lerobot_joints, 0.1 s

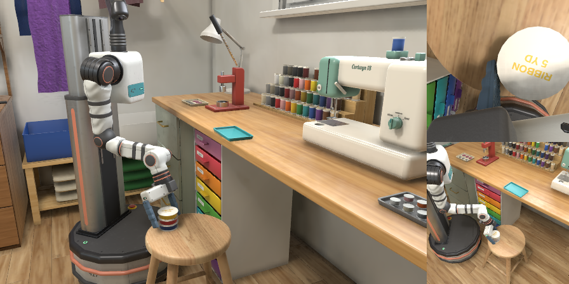R joints -10 -5 96 -12 -61 17, 400 -223 495, 42 -11 -90, -27 -96 -1, 96. Torso joints 564. Camera 948 -1242 1097, -35 89 -28, 93 36 -1
{"j1.pos": -9.9, "j2.pos": -5.4, "j3.pos": 96.3, "j4.pos": -12.4, "j5.pos": -61.3, "j6.pos": 17.4, "grip.pos": 100, "t1.pos": 563.7}

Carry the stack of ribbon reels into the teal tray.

{"j1.pos": -10.0, "j2.pos": -5.6, "j3.pos": 94.6, "j4.pos": -13.5, "j5.pos": -59.1, "j6.pos": 18.0, "grip.pos": 100, "t1.pos": 563.8}
